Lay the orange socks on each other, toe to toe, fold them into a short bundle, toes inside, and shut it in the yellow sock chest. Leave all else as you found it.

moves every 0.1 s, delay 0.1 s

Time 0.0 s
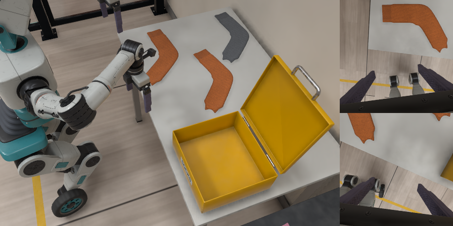C553 R467743451500600500558500418128e432672384 L432725549500600500558500418128e361670568

hold
R500497500 L500497500
R500490500e500491500 L500490500e500491500
R500482500e500482500 L500482500e500482500
R500477500e500478500 L500477500e500478499
R500476500e499478500 L500476500e500479499
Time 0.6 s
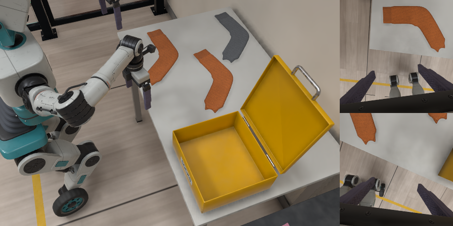C553 R467735451500600500558500418128e432666384 L432718549500600500558500418128e361663567

R500478500e499479500 L500478500e500479499
R500483500e500481500 L500483500e500481501
R500490500e502485499 L500490500e500485502
hold
hold
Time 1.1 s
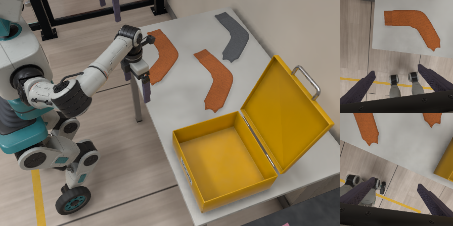C553 R467727451500600500558500418128e433657384 L432710549500600500558500418128e361655568

L500500500
hold
hold
hold
R500500498500501500500
R500500496501503500500
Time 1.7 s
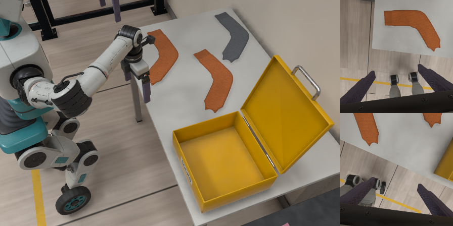C553 R467728451500600500558500418128e432657384 L432710549500600500558500418128e361655568

R500500494502506501500
R500501492503508501500
R500502490503510501500
R499502489504511502500e493511485
R498504489505513503500e493513484
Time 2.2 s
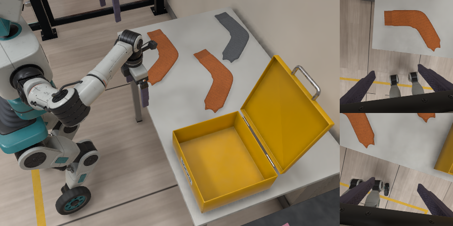C553 R467728446499600505545505411128e430663377 L432710549500600500558500418128e361655568

R497506490505514503500
R496507491505515504500
R493509494506515506500
R491511499507515507500
R490512504507514508500e499531488
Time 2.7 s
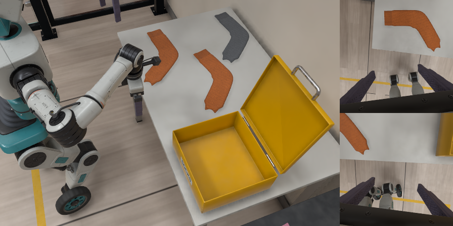C553 R464732442493598518518519403128e428677367 L432710549500600500558500418128e361655568

R488512509507513509500
R485512514507512510500e504535495
R483512520507511510500e509539500
R481510526506509510500e512540506
R479508531505506510500e517538512
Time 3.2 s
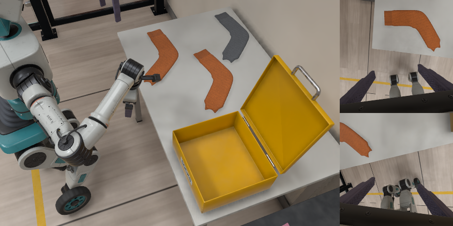C553 R456739450482592534490533406128e431697366 L432710549500600500558500418128e361655568

R477505535504504510500e520534519
R475501537503502509500e521530523
R473499538501500508500e524525530
R472496538500499506500e525519535
R471494536498498504500e525511537
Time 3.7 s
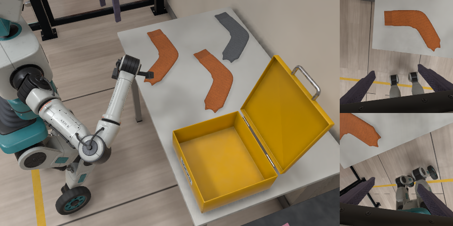C553 R442740470469587539480534408128e444713381 L432710549500600500558500418128e361655568

R469493533497497502500e524503539
R469493529496497500500e522498540
R471493525495497498500e520493541
R472494521494496496500e518486540
R474495517494497494500e514482539
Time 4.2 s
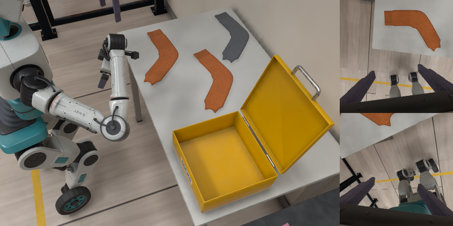C553 R426736487467590529485526404128e456711404 L432710549500600500558500418128e361655568

R477496513494498492500e511480537
R481498510494498492500e508477534
R484499507494499491500e506478531
R487499505495499491500e503477528 Le500500500
R490499503495500491500e501476524
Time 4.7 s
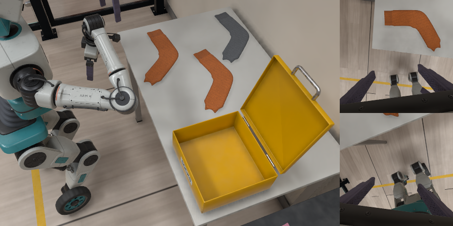C553 R414735493482597516492515401128e460698422 L432710549500600500558500418128e361655568

R493500502496500491500e499478522
R495501501497500492500e498482518
R497500500497501493500e498485515
R498500500498501494500
R499500500499500496500e498491507
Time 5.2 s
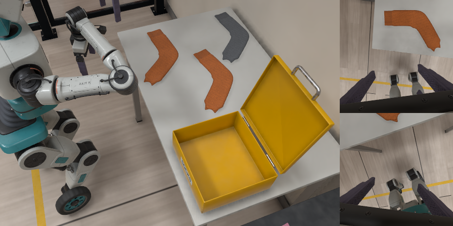C553 R411735493497600509492509401128e459689432 L432710549500600500558500418128e361655568

R499500500499500497500e499492504
hold
R500500500
hold
hold
B501500499
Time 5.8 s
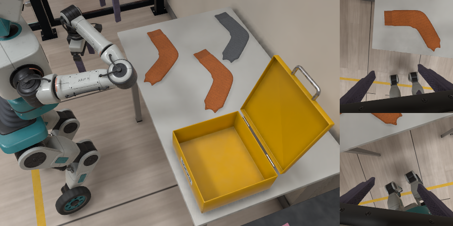C553 R411735493501600508493508401128e459687434 L432710549500600500558500418128e361655568

B507500495
B518500488
B530499479
B541499472
L502501500 B550499466
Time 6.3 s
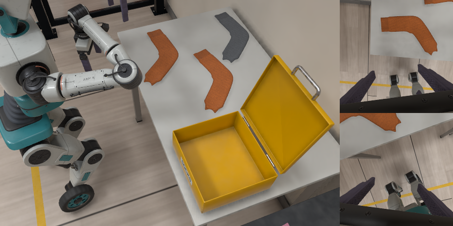C553 R423735495502600508487508401128e467687433 L447710550500600500553500415128e377655573

B556498461
L501501500 B561497458
R501500499 B563497456
B562498456
B559498458
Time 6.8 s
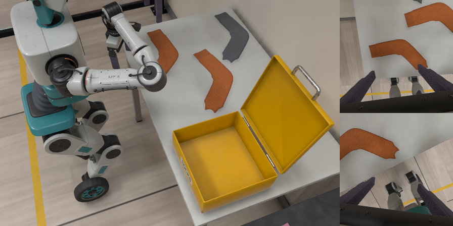C553 R455735498503600507471508405128e488687430 L488710548500600500538500408128e422655582

B554498462
B547498467
B539499473
B528500480
R499500500 B516500489
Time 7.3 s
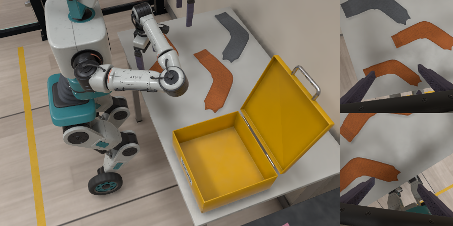C553 R479735497503600507460508409128e503687425 L518710543500600500527500404128e456655584

L498499500
hold
hold
hold
hold
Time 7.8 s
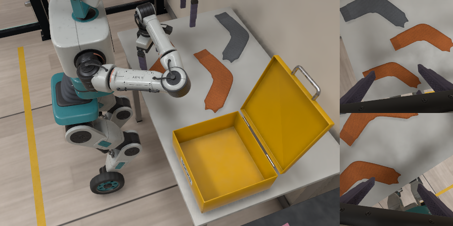C553 R479735497504600507459508409128e504687425 L518710543500600500527500404128e457655584

hold
R498506502500501500460 L489511512499499500460
R497513505500501500460 L478523525499497500460
R496517508500502500460 L472531535498496499460
R495520508500503500460 L468534537498495499500
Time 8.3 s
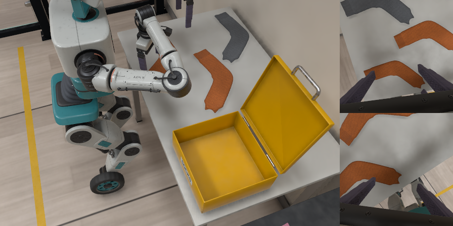C553 R478740499504600507458508410102e505689427 L511719552501600498530498405107e451657599

R495523508501503500460 L466535538498495500460e468511546
R495524509501502500460 L467535538498496500460e466513541
R495525507500502500479 L467535538499496500460
R496524506500502500500 L466536539499495501480
R498522504 L466536539498495501500
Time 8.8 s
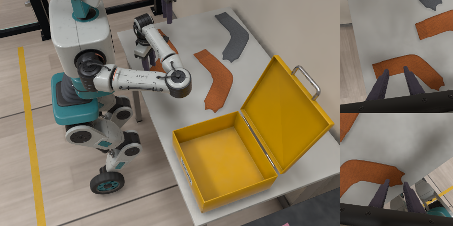C553 R476753503504600507453508412042e506696431 L492739573503600495539495408042e431666623

R499520502501501500500 L468536537498496500500
R499518501 L473539531499496500500e466524521
R500516500 L479542523499496500500e474521514
R500514500 L488538513
R500511500 L496531505500498500500
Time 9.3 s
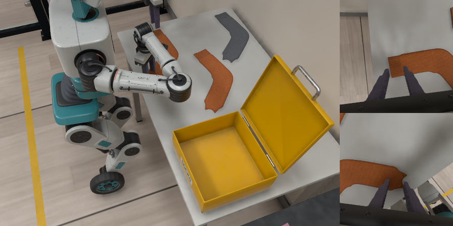C553 R475763504504600508453509412042e506702431 L479760588504600492545491411042e414680634

R500506499 L500517500
L501505500
R500500500
L500500500
R500501500 L500501500
R500506500 L500505500
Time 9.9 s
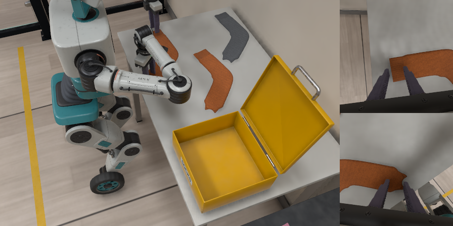C553 R475765503504600508453509412042e506703431 L479765588504600492546491412042e415681634

R499511500 L500510499
R499511500 L500512499500499500500
R500509500 L500510500
R500506500 L501506500e500507502
R500504500 L501504500e500508502
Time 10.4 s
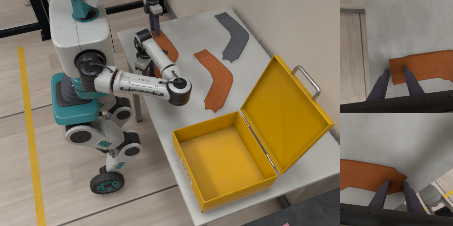C553 R475770504504600508453509412042e506706431 L479770588504600492547491412042e416684634

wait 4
R500502500
hold
hold
R500502500500500500494 L500502500499500500494
hold
hold
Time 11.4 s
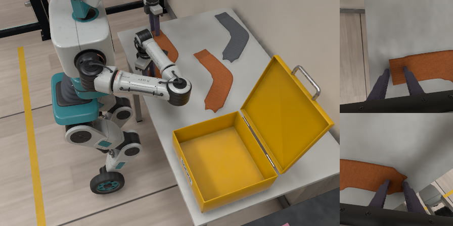C553 R475770504504600508453509412042e506706431 L479770588503600493547492412042e417685634

hold
R500502500500500499494 L500502500500500500494
hold
R501502500500501500494 L500502500499500500494
hold
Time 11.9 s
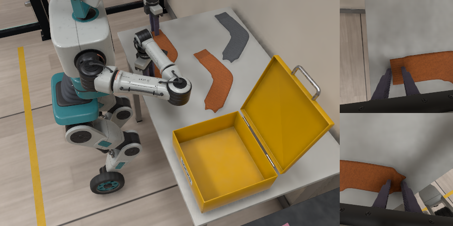C553 R475770504504600508452509413026e506706431 L479770588504600493547492412025e417685634

R500502500500500500494 L500502500500500500494
hold
R500501500500500500494 L500501500500500500494
hold
R500501500500500500495 L500502500500500500496
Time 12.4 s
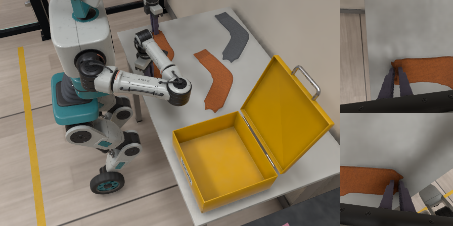C553 R475770504504600508452509413014e506706431 L479770588504600493547492412013e417685634

hold
R500501499499500500497 L499502501500500500497
hold
R500502499500500500497 L499502501500500500497
hold
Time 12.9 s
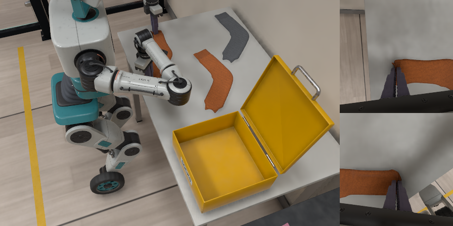C553 R475770504504600508452509413002e506706431 L479770588505600492547491412004e416685635

hold
L500502501500500501504
hold
R500502499499500500504
hold
